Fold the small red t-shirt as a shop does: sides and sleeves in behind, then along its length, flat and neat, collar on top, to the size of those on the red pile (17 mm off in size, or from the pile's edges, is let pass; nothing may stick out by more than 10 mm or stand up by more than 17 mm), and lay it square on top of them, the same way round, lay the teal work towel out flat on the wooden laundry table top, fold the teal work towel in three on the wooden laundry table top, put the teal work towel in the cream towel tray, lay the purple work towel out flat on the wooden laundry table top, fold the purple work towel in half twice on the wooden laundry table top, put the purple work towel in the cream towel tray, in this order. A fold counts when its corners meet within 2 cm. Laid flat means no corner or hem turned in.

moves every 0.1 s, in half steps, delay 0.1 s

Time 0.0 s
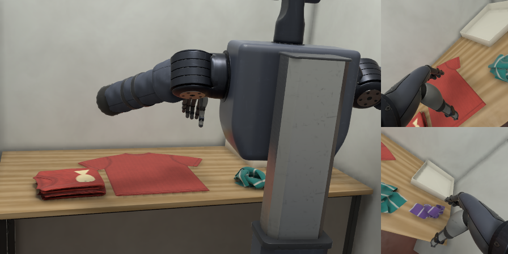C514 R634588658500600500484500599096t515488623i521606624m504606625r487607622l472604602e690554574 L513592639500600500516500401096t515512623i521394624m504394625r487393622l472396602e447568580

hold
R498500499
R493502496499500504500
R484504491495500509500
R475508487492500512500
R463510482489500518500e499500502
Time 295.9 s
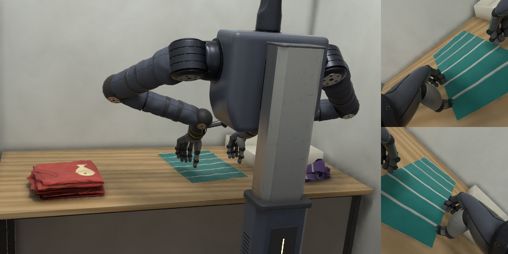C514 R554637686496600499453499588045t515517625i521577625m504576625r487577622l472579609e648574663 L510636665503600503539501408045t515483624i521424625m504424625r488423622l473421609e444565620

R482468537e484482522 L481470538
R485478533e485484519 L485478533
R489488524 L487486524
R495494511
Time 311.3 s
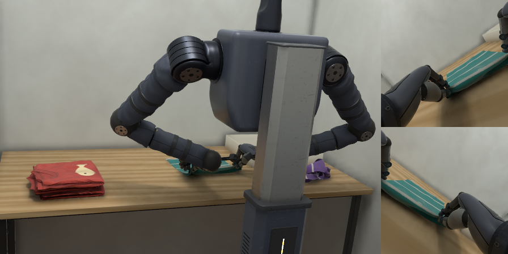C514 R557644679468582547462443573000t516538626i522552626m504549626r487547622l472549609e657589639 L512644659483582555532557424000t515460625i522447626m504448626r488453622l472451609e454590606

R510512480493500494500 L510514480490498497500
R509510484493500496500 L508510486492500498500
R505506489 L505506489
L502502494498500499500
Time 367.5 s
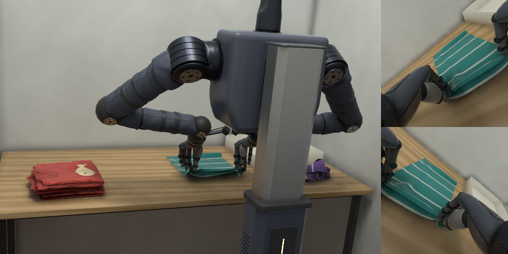C514 R557643668494600503466495594000t515540625i521552626m504551625r487547621l472549609e649585652 L513642655504600506528505404000t515463625i522450626m504450626r488453621l472451610e442581603

R502504494 L502506494
R501502496 L501502496
hold
hold
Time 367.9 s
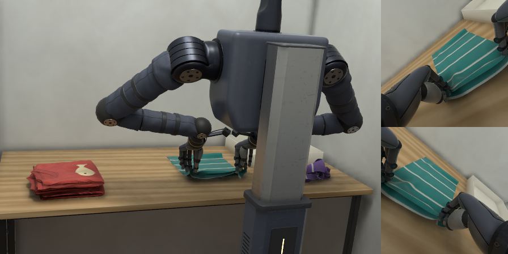C514 R558643667494600502466496594000t515540625i521552626m504551625r487547621l472549609e650586651 L514643654504600505528504404000t515463625i522450626m504450626r488453621l472451610e443582603

hold
R502504494501500498500 L504506493498500501500
R504510486501500496500 L507510483497500503500
R505514483 L508512477
R505514483 L508512479
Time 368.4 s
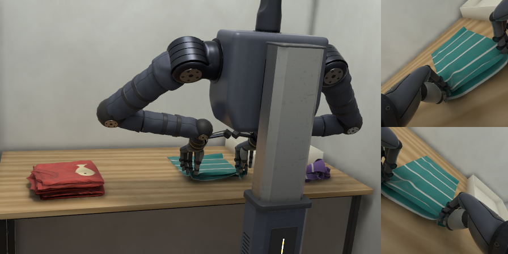C514 R558645665496600502466497594000t515540624i521552626m504551625r487547621l472549609e649587650 L515645651502600504528503404000t515463625i522450626m504450626r488453621l472451610e444584602

R504512486498500499500 L506514485
R502514492 L503514488
R501514496 L502512494
R501512498 L501512498
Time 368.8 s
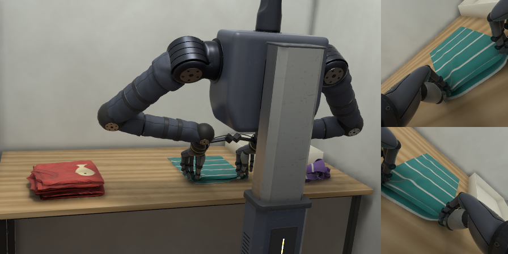C514 R559648663496600501466497594000t515540625i521552626m504551625r487547621l472549609e649588649 L516648649502600504528503404000t515463625i522450626m504450626r488453621l472451610e444585601

R500512500 L500510500e501498504
R501510502 L499508502
R501508502 L499506502
L499506502
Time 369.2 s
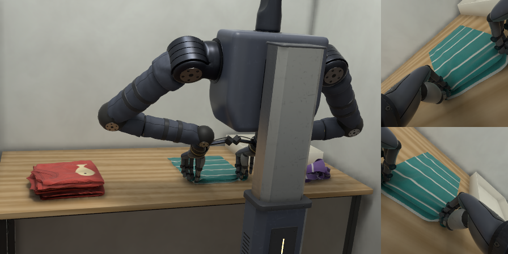C514 R559649663496600501466497594000t515540624i521552626m504551625r487547621l472549609e649588649 L516649649503600504528503404000t515463625i522450626m504450626r488453621l472451610e445585602

hold
L498504501
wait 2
R502506499t501510496i500495498m500500499r500503501l499503501 L499504498t501486496i499507498m500501499r499497501l499497500
R505506497t501496499i500508500m499512501r499516502l497514503 L499504496t500501499i500492501m500488501r499485502l498488502
R505504495t500479500i500522500m500524501r499524501l499527502 L500504494t500517500i500479502m500475501r499476501l498475501
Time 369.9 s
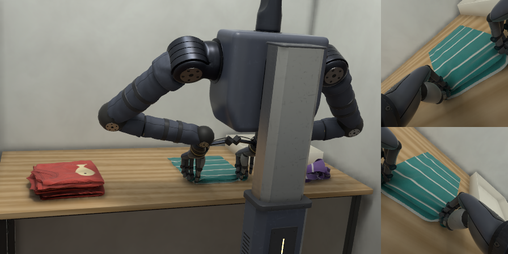C514 R559649663495600501466497594000t515540624i521552626m504552624r487549622l471550609e649588648 L516650649503600504528503404000t515464625i522450626m504449626r487451622l472450610e445586601

R505504495t500473501i499525500m500526501r500525500l501527500 L500504494t500523499i500471500m500472500r499472500l500474500
R504500495t500475500i500522499m500520500r501514499 L500502494t500525499i499473497m500477499r501481499l501480498
R502502492t500481499i500510499m500512499r501511499l502508498 L500504492t500520498i499481496m500487498r501489499l502490499
R502502492t500487499m500504500l501504499 L502502492t500514498i499495499m500497499l502494499
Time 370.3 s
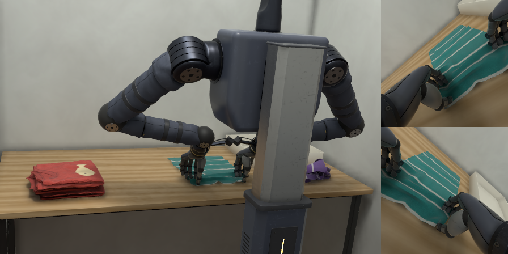C514 R560650662496600501466497594050t515514624i521579625m504580625r487575622l471579610e650588648 L516650648503600504528503404050t515485624i521421625m504419625r487422622l471421610e445586601

R504500495t500497500l501503499 L502502492i500501501m500502500
R504500495t500503500r500502500 L502502492t500500501m500500501r500502500l501501499
R504500495t500506500m500499500 L502500492t501480500i500509500m500503500r500503500l500503500
R504500495t500505500 L502500494t502466496i500515498m500506499
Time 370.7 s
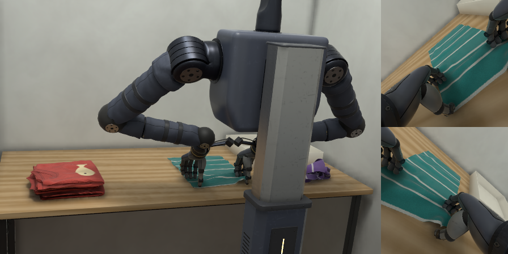C514 R560650661496600501466497594058t515508624i521580625m504582625r487580622l472583609e651588647 L516650646503600504528503404060t515494623i521419625m504418625r487419622l472418609e445586600

R504500495m500498500 L500502494t503462492i500518497m500509498r500502500l500502500
R504500495e501496504 L502502494t502476493i500514497m500510498r500507500l500507500
R504500495 L502500494t498523504i500487501m500496501r500497500l500497500
R504500495 L502500494i500482503
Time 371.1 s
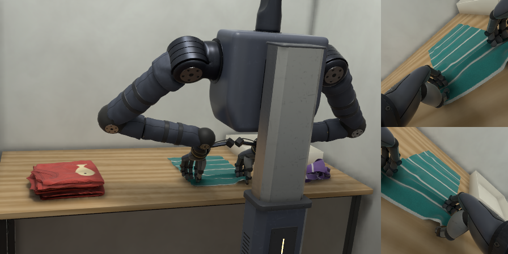C514 R561650659496600501466497594052t515513624i521580625m504581625r487581622l472583609e651588647 L517650645503600504528503404007t518455617i521438623m504428623r487425622l472424609e445587599

R504500495 L502500494
R502500494 L502500494t499513501
R502500494 L502502492t500508501m500499500
R502500494 L502502492t500506501
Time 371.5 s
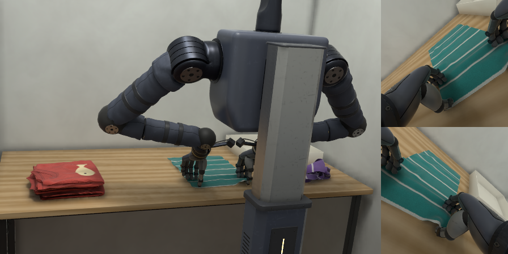C514 R562650658496600501466497594052t515513624i521580625m504580625r487581622l472583609e652588647 L517650644503600504528503404049t515484624i521420626m504420625r487419622l472418609e445587599

R504500495 L500502492
hold
L501504498
hold
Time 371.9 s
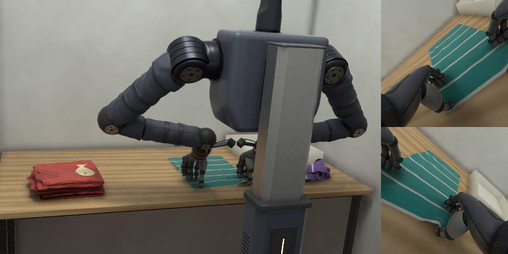C514 R562650657496600501466497594052t515513624i521580625m504580625r487581622l472583609e652588646 L517650643503600504528503404054t515488625i521420626m504420625r487419622l472418609e445587599

Lt501501500
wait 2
Rt500496500i500504500m500505500r500504500l500504500 L499504502t501500500
R499500504t500494500i500506500m500507500r500506500l500506500 L499504504
R498500508m500506500 L496504507500500500500
R495500511 L494502513t501498500
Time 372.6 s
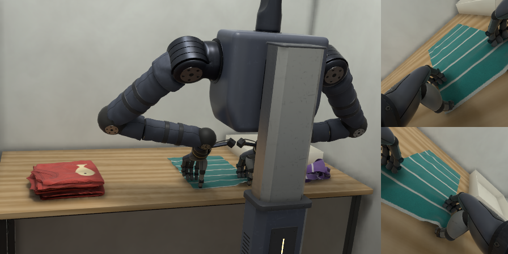C514 R562650658496600501466497594059t515510624i521584625m504584625r487584622l472587609e652588646 L517650643503600504528503404055t515489625i521420626m504420625r487419622l472418609e445587599

R495500511 L493502517
R497500512498500499500 L495502517t501497499e499492510
R497500512 L496502515t501496499
R496500514 L494502515
